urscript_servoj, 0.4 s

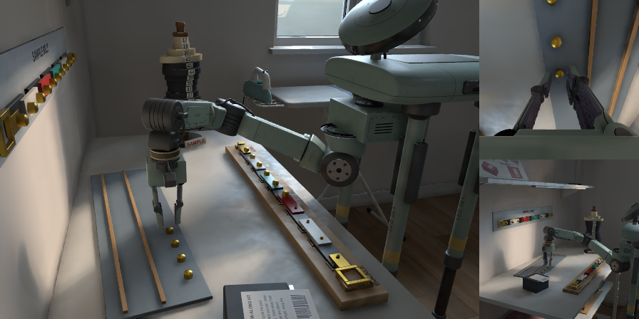R joints 32 108 -77 87 -72 103 -31, 741 131 51, 0 0 -100, 100 1 0, 27. Torso joints 448. Base. Camera 809 947 514, -26 -89 -37, -96 27 2
servoj([0.5570, 1.8823, -1.3480, 1.5136, -1.2613, 1.7975, -0.5486])
rq_move(197)
set_torso([0.448])
set_base([0.000, 0.000, 0.0000])

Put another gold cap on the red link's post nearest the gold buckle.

servoj([0.5666, 1.8540, -1.3707, 1.5487, -1.2832, 1.7662, -0.5367])
